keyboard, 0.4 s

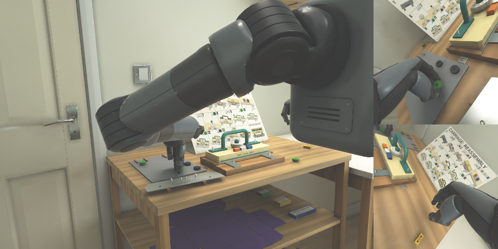R 453 231 1230, 0 100 0, -87 0 50, 21, tips 17 28 124, 25 66 125, 6 66 125, -13 40 67. L -41 333 983, 0 100 1, 6 1 -100, 18, tips 15 -27 124, 25 -63 125, 6 -60 124, -13 -40 61. Base. Camera 356, -1 18 98, 100 4 0

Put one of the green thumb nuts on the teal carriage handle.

L> d3 r14 w2 x15 thumb 1 -1 0 ring 0 -1 -3
